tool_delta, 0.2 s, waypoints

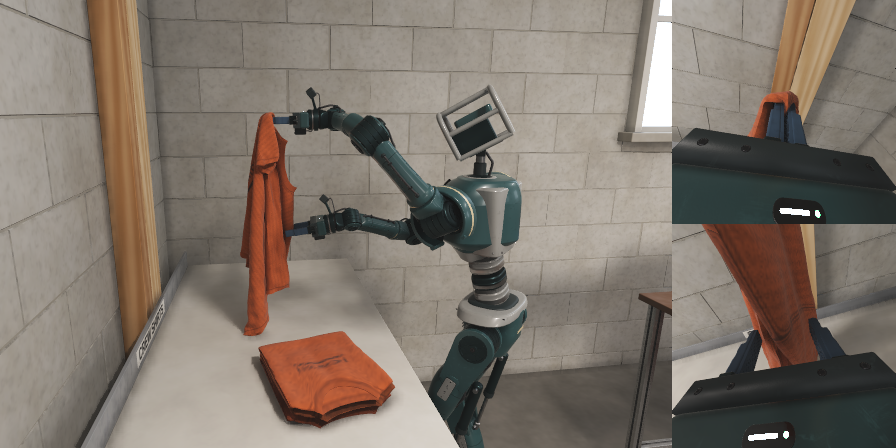R -153 390 1541, -98 17 -4, -4 1 100, 66. L -208 32 1524, -99 2 -10, -10 -1 99, 3. Base. Camera 1527, 0 23 97, 100 0 0

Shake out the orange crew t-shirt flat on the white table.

R500500500 L500500500500500500498 B500500500
